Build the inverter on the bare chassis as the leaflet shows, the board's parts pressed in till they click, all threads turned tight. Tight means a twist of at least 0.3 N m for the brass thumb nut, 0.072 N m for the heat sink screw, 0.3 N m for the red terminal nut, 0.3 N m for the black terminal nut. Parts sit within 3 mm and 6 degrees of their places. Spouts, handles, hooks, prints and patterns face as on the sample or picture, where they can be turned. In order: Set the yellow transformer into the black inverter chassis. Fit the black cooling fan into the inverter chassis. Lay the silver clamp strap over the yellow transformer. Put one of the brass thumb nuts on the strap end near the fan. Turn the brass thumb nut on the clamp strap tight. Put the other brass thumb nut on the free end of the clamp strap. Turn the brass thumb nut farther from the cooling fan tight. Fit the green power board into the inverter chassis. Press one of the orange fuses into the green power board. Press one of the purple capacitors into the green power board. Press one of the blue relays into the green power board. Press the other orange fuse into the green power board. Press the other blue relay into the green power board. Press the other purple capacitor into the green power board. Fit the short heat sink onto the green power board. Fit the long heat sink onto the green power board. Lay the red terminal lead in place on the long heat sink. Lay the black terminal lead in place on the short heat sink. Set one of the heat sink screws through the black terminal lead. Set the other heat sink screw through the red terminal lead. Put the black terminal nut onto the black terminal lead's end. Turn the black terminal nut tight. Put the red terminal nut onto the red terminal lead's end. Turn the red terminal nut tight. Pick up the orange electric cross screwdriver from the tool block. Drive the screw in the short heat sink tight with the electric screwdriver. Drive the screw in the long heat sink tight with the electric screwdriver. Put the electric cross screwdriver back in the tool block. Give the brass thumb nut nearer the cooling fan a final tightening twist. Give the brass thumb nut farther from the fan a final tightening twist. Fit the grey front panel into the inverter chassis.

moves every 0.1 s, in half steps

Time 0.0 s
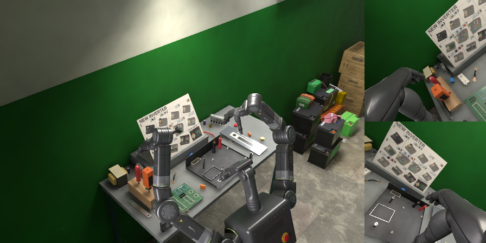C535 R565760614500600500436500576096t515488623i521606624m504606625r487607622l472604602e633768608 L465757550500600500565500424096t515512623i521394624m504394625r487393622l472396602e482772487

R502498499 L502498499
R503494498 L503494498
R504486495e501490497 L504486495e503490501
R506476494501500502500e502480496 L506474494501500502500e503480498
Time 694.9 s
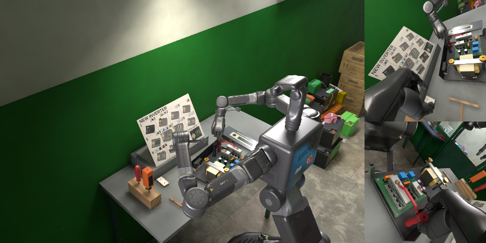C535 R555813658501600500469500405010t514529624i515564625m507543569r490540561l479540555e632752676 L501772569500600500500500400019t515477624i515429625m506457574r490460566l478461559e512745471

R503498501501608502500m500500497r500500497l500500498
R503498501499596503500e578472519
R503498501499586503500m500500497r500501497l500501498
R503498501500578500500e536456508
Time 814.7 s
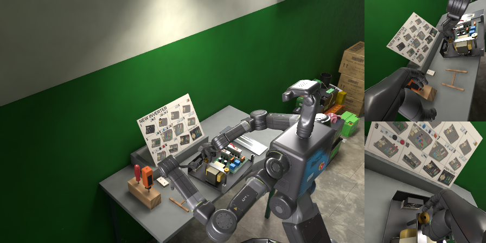C535 R531811609499600500458499591013t504527623i518566625m507545563r490543556l478541551e605763636 L487773527500600501512501401057t515489624i523418625m506417625r490460566l479461560e535747447

Rt508496501i498505500m500500506r500499504
Rt505501500i498500500m500500506
Rt503502500i499497500m500499505r500498504l501500502
Rl501500502
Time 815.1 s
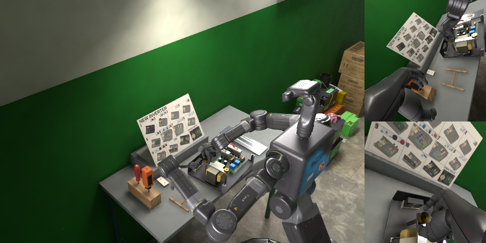C535 R531811608499600500458499591020t514523624i515572625m507544572r490541561l478539556e605763636 L487773527500600501512501401057t515489624i523418625m506417625r490460566l479461560e535747447

hold
Rm500500501r500500502l500500502
hold
R501484502500502500500r500501501l500500502e492484498
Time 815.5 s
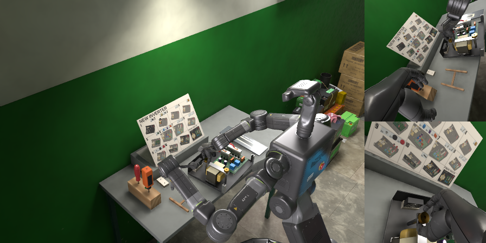C535 R531811608499600500458499591018t514523624i515571625m507543574r490540565l478539558e605763636 L487773527500600501512501401057t515489624i523418625m506417625r490460566l479461560e535747447

R501460502500500500500r500501501e488460503
R508452495500490500500e497456514
R522460486500478500500e510472522
R530476481500470500500e516486525
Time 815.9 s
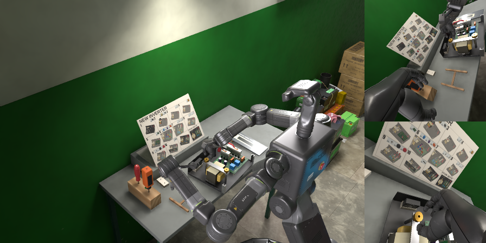C535 R533804607499600500451499587018t514523624i515571625m507543574r490540566l478539559e605756639 L487773527500600501512501401057t515489624i523418625m506417625r490460566l479461560e535746447

R534488478500466500500
R534494478500466500500
R533496477500466500500
R531498478499464498500
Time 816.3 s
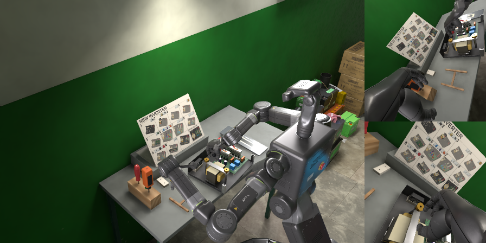C535 R540802602498600500431499572018t514523624i515571625m507543574r490540566l478539560e610755645 L487773527500600501512501401057t515489624i523418625m506417625r490460566l479461560e535747447

R531498478499464498500
R531498478500466500500
R533498477500466500500
R532496479500466500500
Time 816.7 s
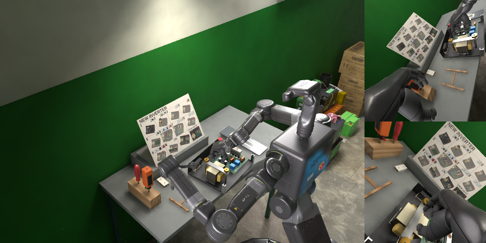C535 R547802596499600500413499549018t514523624i515571625m507543574r490540566l478539560e615755649 L487773527500600501512501401057t515489624i523418625m506417625r490460566l479461560e535747447

R532496479499464498500
R531498478499464498500
R533498477500464500500
R533498477500466500500
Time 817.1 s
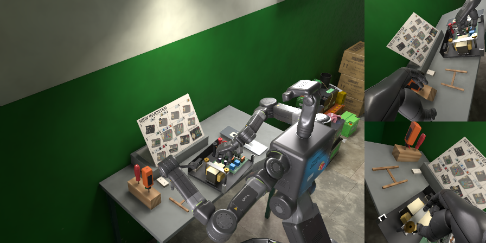C535 R553802591499600500403499524018t514523624i515571625m507543574r490540566l478539560e620755653 L487773527500600501512501401057t515489624i523418625m506417625r490460566l479461560e535747447

R529500479500470500500
R524510485499476498500
R515524493499486498500
R507522496
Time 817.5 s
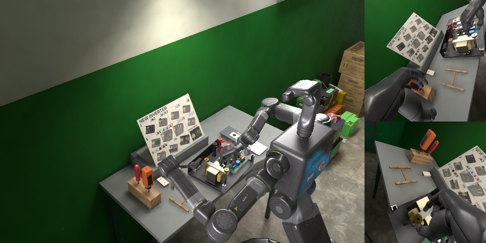C535 R558805588500600500400500509018t514523624i515571625m507543574r490540566l478539560e623756655 L487773527500600501512501401057t515489624i523418625m506417625r490460566l479461560e535747447

R503510501
hold
hold
R503500501
R503510501
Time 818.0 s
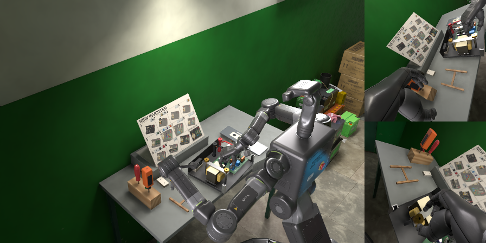C535 R558806588500600500400500509018t514523624i515571625m507543574r490540566l478539560e623757655 L487773527500600501512501401057t515489624i523418625m506417625r490460566l479461560e535747447

R502520499
R500524500
R500520500
R501512502
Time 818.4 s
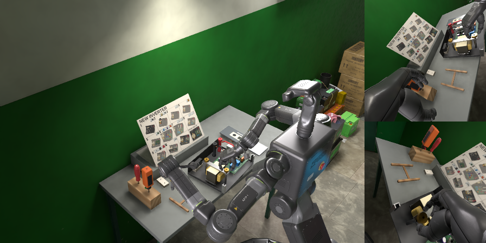C535 R557810588500600500400500509018t514523624i515571625m507543574r490540566l478539560e623760654 L487773527500600501512501401057t515489624i523418625m506417625r490460566l479461560e535747447

hold
hold
hold
R501498502500498500500i500499500
R501498502500496500500
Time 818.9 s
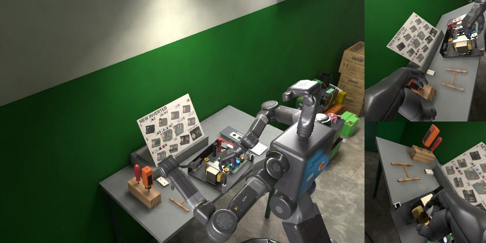C535 R557811588500600500400500509018t514523624i515570625m507543574r490540566l478539560e624760654 L487773527500600501512501401057t515489624i523418625m506417625r490460566l479461560e535747447

R502498503500488500500
R502498503499480503500
R501498502499466503500
R501498502500456500500
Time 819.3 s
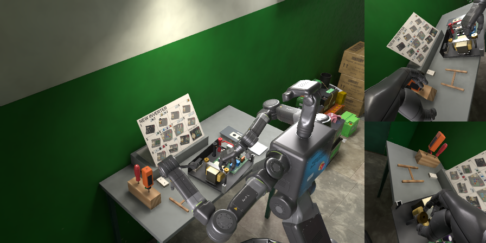C535 R557811588499600500400499493018t514523624i515570625m507543574r490540566l478539560e627759656 L487773527500600501512501401057t515489624i523418625m506417625r490460566l479461560e535747447

R501498502500462500500e510472512
R501498502500472500500
R501498502500484500500
hold
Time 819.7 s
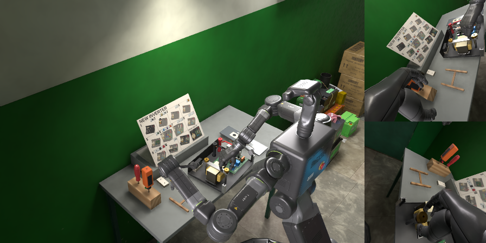C535 R557811588500600500404500472018t514523624i515570625m507543574r490540566l478539560e628754659 L487773527500600501512501401057t515489624i523418625m506417625r490460566l479461560e535746447

hold
hold
R503500501
R504500500
hold
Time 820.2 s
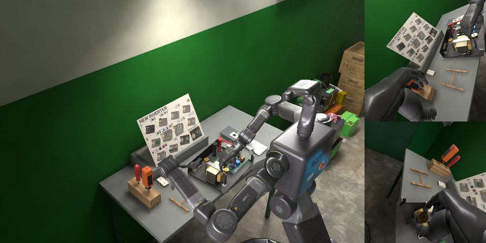C535 R558811588500600500404500471018t514523624i515570625m507543574r490540566l478539560e629754659 L487773527500600501512501401057t515489624i523418625m506417625r490460566l479461560e535746447

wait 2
Rt501504500i500495500
hold
Rt500504500i500495500
Rt500504500i500495500
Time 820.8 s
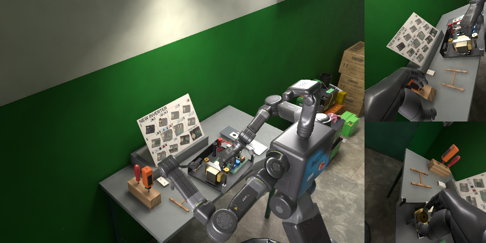C535 R558811588500600500404500471013t515527624i515566626m507543574r490540566l478539560e629754659 L487773527500600501512501401057t515489624i523418625m506417625r490460566l479461560e535746447

Rt500499500i500499500
Rt502516495i503483494m500500499r500500498l500500499
Rt503532487i506467485m500500497r500500497l501500497
Rt506543478i509458475
Rm500500497r500500497l501501497
Rt504542478i509458475m500500497r500500497
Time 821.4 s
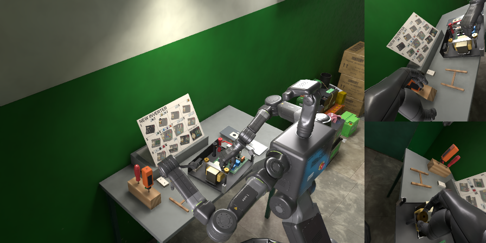C535 R558811588500600500404500471008t517530623i515563625m507543570r490540562l479540556e629755659 L487773527500600501512501401057t515489624i523418625m506417625r490460566l479461560e535746447

Rm500500497r500500497l500500498
Rm500500497r500500497l500500498
hold
R500498500500508500500m500500497r500501497l500501498
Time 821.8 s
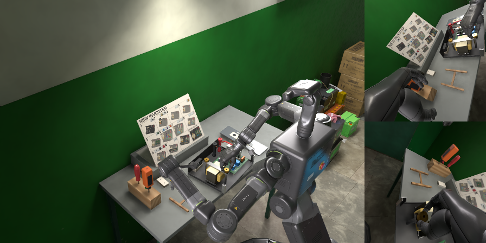C535 R558811588500600500404500472008t516530623i515564625m507543567r490540559l479540554e629755659 L487773527500600501512501401057t515489624i523418625m506417625r490460566l479461560e535746447

R500498500500526500500
R502498499500538500500m500500497l500501498
R501498502500542500500m500501498r499501498
R499496503500532500500
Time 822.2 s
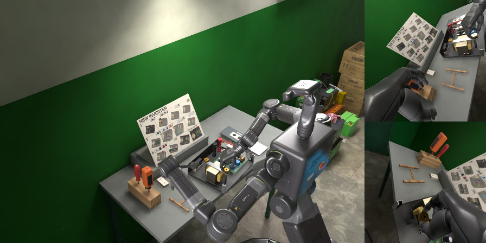C535 R558811588500600500400500498008t511531623i516563625m507544564r490541557l478541552e626759656 L487773526500600501512501401057t515489624i523418625m506417625r490460566l479461560e535746447

R499496503500516500500
Rt511541478m500501499r500502499
hold
hold
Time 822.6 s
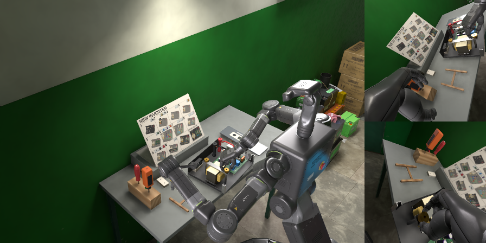C535 R558811588500600500400500502008t510531623i516563625m507545563r490543556l478541551e625760655 L487773526500600501512501401057t515489624i523418625m506417625r490460566l479461560e535746447

R500498504500518500500t512541478
R500498504500534500500e476508482
R500498504500542500500t513541478
R502496503502540499500
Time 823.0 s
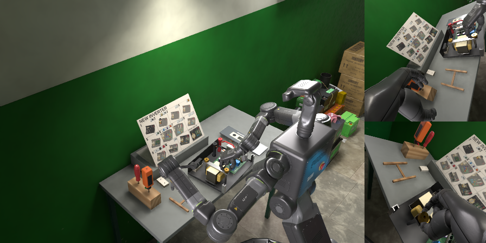C535 R557811588499600499402500522008t508531623i517563625m507545563r490543556l478541551e622762652 L487773526500600501512501401057t515489624i523418625m506417625r490460566l479461560e535746447

R502496503502526499500t517541478i508459476
hold
R503496505500502500500
Rt520541478
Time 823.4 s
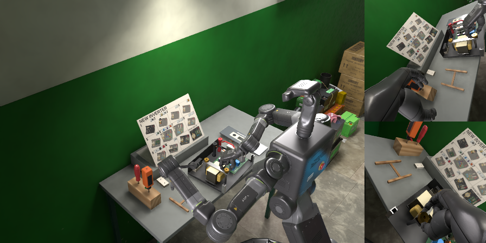C535 R557811588499600500405500533007t507531623i517562625m507545563r490543556l478541551e620764650 L487773526500600501512501401057t515489624i523418625m506417625r490460566l479461560e535746447

R502496503500504500500
R502498503500516500500
R503498501500528500500t520542477i508460477
R503496501502536499500
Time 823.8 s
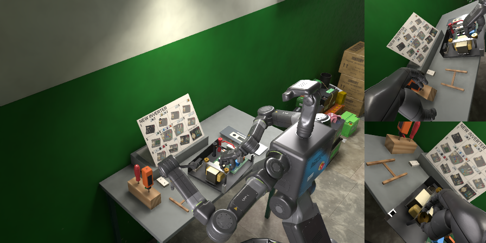C535 R557811588499600500411499545008t507531623i517562625m507545563r490543556l478541551e618765648 L487773527500600501512501401057t515489624i523418625m506417625r490460566l479461560e535746447

R503496501501536497500e470508472
R504498502499524498500t522542476
R504498502500510500500
hold
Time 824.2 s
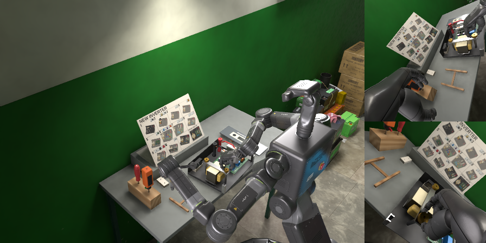C535 R557811588499600500417499556008t506531622i517562625m507545563r490543556l478541551e615767645 L487773526500600501512501401057t515489624i523418625m506417625r490460566l479461560e535747447

hold
Rt518534485i505468484
Rt507512497i501488496
Rt500499500i500501500
Ri500502500
Rt501499500
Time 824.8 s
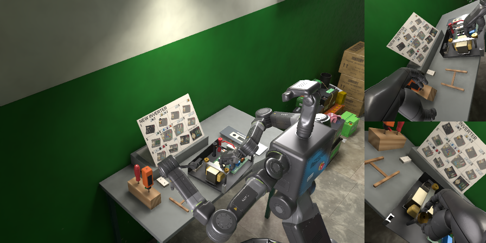C535 R557811588499600500418499557010t505529623i517564625m507545563r490543556l478541551e615767645 L487773527500600501512501401057t515489624i523418625m506417625r490460566l479461560e535747447

Rt501498500i500501500
R502498499t502493500i500505500m500499502r500499501l500499501
Rt506493501i499507500m500499505r500499502l500499504
Rt506496501i498506500m499500506r500498506l500499503
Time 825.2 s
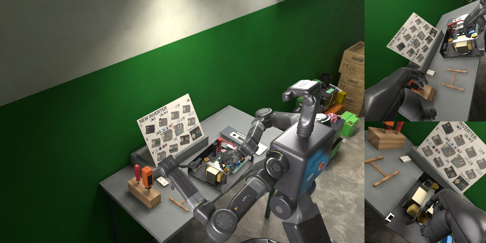C535 R558811588500600500418500557016t507525623i517568625m507545564r490543556l478541552e615767645 L487773527500600501512501401057t515489624i523418625m506417625r490460566l479461560e535747447

Rt506499501i499501500m499500506r500499504l501499506
Ri499498500m500500506r500499507
Rm500499505r500499505l501499504
Rt501501500m500500502r500499503
